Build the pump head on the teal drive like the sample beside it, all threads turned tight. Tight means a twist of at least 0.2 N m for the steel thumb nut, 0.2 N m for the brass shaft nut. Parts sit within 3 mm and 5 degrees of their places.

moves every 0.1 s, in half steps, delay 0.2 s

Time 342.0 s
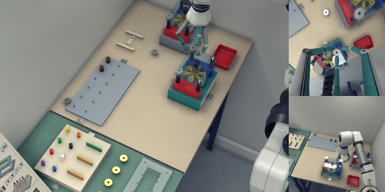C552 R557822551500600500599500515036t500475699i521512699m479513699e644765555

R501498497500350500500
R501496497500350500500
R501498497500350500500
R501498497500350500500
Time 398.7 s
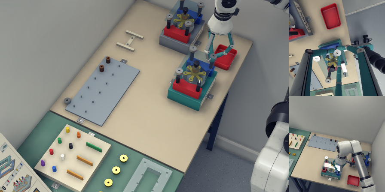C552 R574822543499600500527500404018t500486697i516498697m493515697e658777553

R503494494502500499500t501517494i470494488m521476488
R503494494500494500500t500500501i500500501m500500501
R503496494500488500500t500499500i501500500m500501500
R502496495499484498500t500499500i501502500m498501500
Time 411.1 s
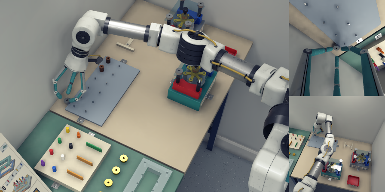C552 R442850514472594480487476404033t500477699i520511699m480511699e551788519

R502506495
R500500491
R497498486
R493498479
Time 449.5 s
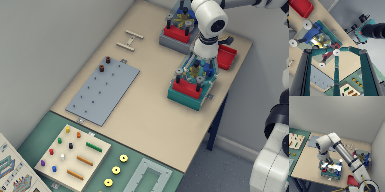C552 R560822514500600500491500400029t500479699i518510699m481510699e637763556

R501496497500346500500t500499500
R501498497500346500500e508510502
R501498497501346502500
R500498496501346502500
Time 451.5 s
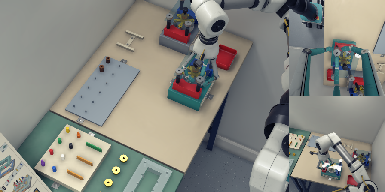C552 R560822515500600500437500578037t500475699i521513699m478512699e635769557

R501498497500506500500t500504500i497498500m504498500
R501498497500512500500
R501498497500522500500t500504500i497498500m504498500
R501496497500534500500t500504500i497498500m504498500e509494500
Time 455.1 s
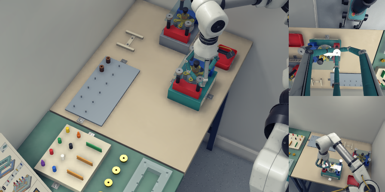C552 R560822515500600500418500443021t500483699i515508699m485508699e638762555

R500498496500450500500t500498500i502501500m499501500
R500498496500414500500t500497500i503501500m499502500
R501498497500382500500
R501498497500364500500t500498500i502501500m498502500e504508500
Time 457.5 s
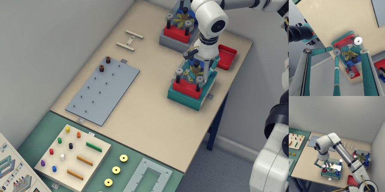C552 R561822515500600500496500600034t500476700i521512700m480511699e636768557

R501496497500462500500
hold
hold
R501498497
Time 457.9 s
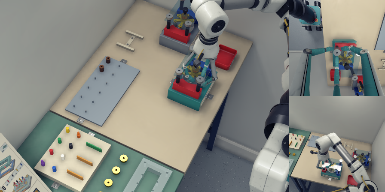C552 R560822515500600500446500584034t500476700i521512700m480511699e635769557

hold
Rt500503500i497498500m502499500
Rt500509500i492496500m507496500
Rt500504499i495497499m504498499
Rt500516494i480488492m520489493
Rt500529487i464479481m535480482
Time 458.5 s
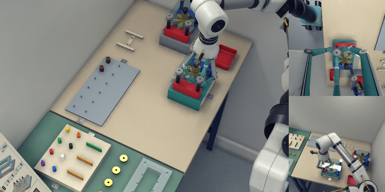C552 R560822515500600500444500583031t500478700i519511700m481511699e635770557

Rt500539482i453473471m547473472
R500496496500508500500
R498496496500548500500t500536483i453472471m545475473e509492500
R498496496500594500500m545476473
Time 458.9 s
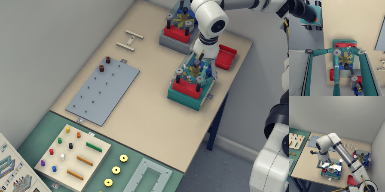C552 R561822515500600500444500583018t500485698i514508699m486507698e635770557

R498496496500630500500t500536484
R499496498500648500500
R499496498500654500500m546477473
R499496498500656500500
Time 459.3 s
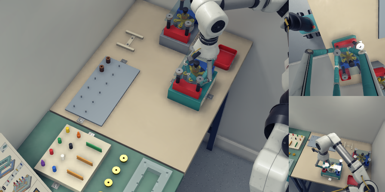C552 R561822515500600500481500598018t500485697i514509698m486506698e636768557

R499496498501656502500
R499496498503656501500e513488495
R501496497502656499500
R502496499500650500500
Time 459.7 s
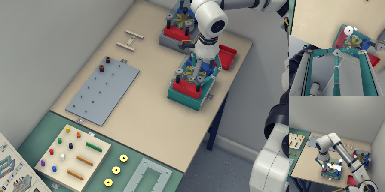C552 R560822514500600500562500579018t500485697i514509698m486507698e636768557

R502496499500610500500
hold
hold
hold
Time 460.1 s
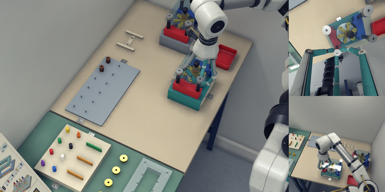C552 R560822514500600500600500510018t500485697i514508699m487507698e636766556

hold
Rt500535484i453472470m546477473
R502496499500524500500e511496499
R502496499500566500500
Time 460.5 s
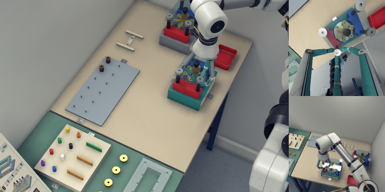C552 R560822514500600500600500499018t500485697i514508699m487507698e636766556

R502496499500606500500
R502496499501628502500
R503496501500614500500t500535485i450476471m543474474e510496497
R505496502500576500500i448478471m540472475
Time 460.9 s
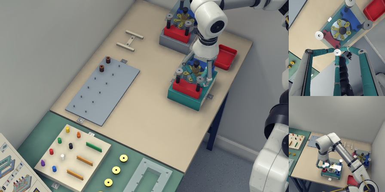C552 R560822514500600500596500471018t500485697i516506699m489509698e636765556

Ri447483470m537467474
Ri447487472m535463474
Rt501534485i447489472m534461474
R504496495502500499500t501534485i446490472m534460474
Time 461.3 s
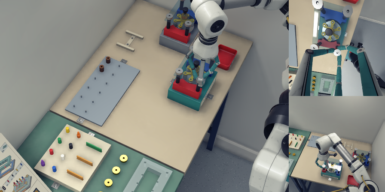C552 R560822515500600500571500430018t500486697i516499698m494515697e637765556

Rt501534485i446491472m533459473
Rt501534485i445492472m533458473
R503496496500504500500t501534485i445493471m532457473
R503496496500536500500t501535485i444495471m532456472
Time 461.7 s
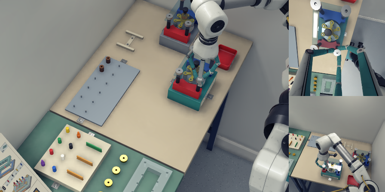C552 R560822515500600500569500427018t500486697i516499698m493514697e637765556

R503496496500572500500t501535485i444495471m532455472
R503496496500600500500t501535485i444496471m532454471
R502496495500608500500t501534485i444496471e508496498
R502496495502582499500t502534485i443498471m532452471
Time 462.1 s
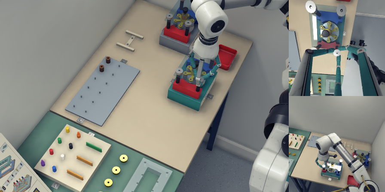C552 R560822515500600500557500418018t500485697i515501698m491513698e637765556

Rt502534485i443499471m531451470
R502496495500520500500t502534485i443501471m530449470
Rt502534485i443502472
Rt502534485
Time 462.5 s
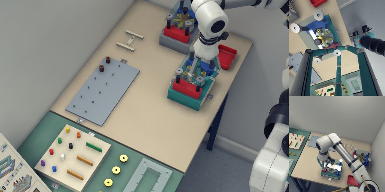C552 R560822515500600500513500401018t500485697i515499697m493514697e637764556

Rt502534485
R502496495500508500500t502534485
R502496495500518500500t502534485
R502496495500522500500t502534485m528448471
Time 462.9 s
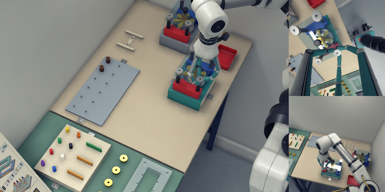C552 R560822515500600500510500400018t500485697i515498697m493515697e637764556

Rt502534485
Rt502534485
Rt503534485
Rt503534485
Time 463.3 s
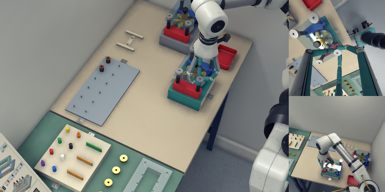C552 R560823515500600500501500400018t500486697i516497697m496516697e637764556

Rt503534485i442503472
Rt502526490i453499480m523459480
R503494494499496498500t501509497i486498495m509489495
R503494494499490498500t500499500i501500500m500501500
R503496494500484500500t500499500i501501500m499501500
R503496494500482500500t500499500i501502500m498500500
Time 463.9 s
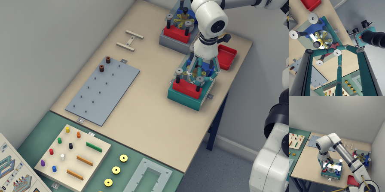C552 R560822515500600500499500400019t500485697i516497697m496516697e637764556

R503496496500480500500t500499500i501502500m498500500
R501496497500474500500t500495500i505506500m492502500
R501498497500446500500t500493500i504510501m489499501
R501498497500412500500t500493501i503511502m489497502e504504498
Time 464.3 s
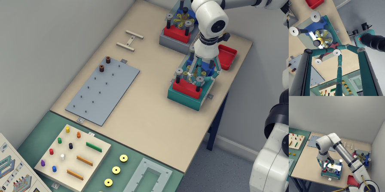C552 R560822515500600500509500400025t500481698i519498698m493517697e637764556

R501498497502386499500t500498501i500508501m493496501
R501498497500380500500t500500501i500505501m496497501
R500496496500410500500m497498501
hold
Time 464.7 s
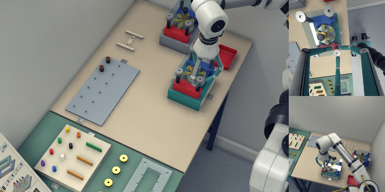C552 R561822515500600500547500412037t500474699i522510699m481515699e637764556

hold
hold
R501498497
hold
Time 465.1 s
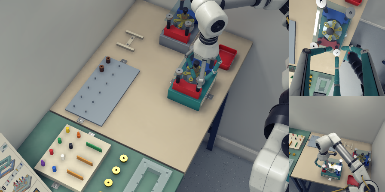C552 R561822515500600500577500436038t500475699i522512700m478513700e637765556

Rt500505500i495498500m505497500
Rt500510500i490495500m510494500
Rt500511500i490495500m510494500
Rt500509498i488493496m512493496
Rt500519492i476486488m525485487
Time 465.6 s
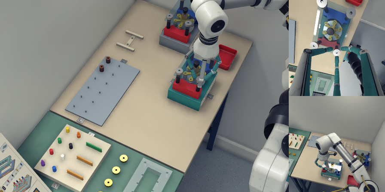C552 R561822515500600500577500437027t500480699i517510700m483510700e637765556

Rt500527488i466480482m535480481
R501496497500520500500m534481482
R501496497500558500500t500527489i465480481m536480481
R503496496500572500500t500530486i460477477m540478477e511498499
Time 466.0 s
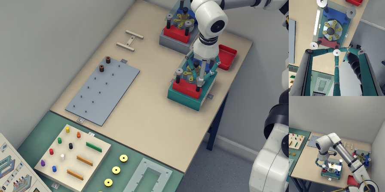C552 R560822515500600500577500437019t500484698i514508699m486508699e637765556

R503496496500556500500t500534484i454476473m542474474
R503496496t500536483i451478471m543470472
Rt500535484i451480472m542468472
Ri451482472m541467472
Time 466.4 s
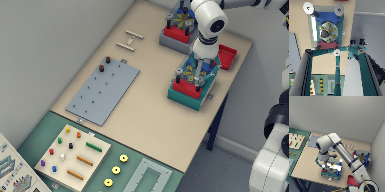C552 R560822515500600499555499417018t500485697i515504698m489511699e637765556

hold
R502494495503502501500i450483472m541465471
R502494495503512501500
R502494495502520499500i449484472m540464471
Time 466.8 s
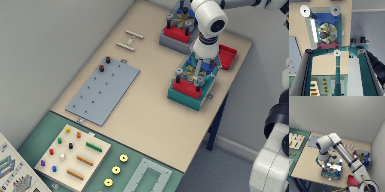C552 R560822515500600499551499414018t500485697i515504698m489511698e637764556

R503494496500520500500
Ri449486472m539463471
Ri448487472m539462471
R500496496i448488473m539461471
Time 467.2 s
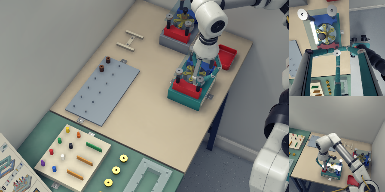C552 R560822515500600500543500410018t500485697i515503698m489512698e637764556

hold
Ri448490473m538460471
R500494496500498500500t500518493i474491489m522481488
R500494496500492500500t500499500i500499500m500500501
R500494496502488499500i501500500m499500500
R500496496502484499500t500499500i500501500m498500500
